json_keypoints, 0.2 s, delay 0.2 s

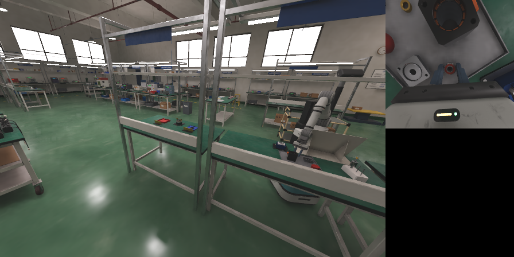R 389 -394 826, 15 -18 -97, -76 -65 0, 31. Base. Camera 1557 -1317 1492, -93 -8 -37, -10 99 3
{"arm": {"points": [370.8, -372.8, 943.0, 408.7, -377.7, 826.4, 369.8, -410.9, 826.4]}, "base": [0.0, 0.0, 0.000]}

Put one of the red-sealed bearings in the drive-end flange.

{"arm": {"points": [366.6, -379.7, 967.1, 392.2, -394.7, 850.4, 376.8, -407.5, 850.4]}, "base": [0.1, 0.0, 0.000]}
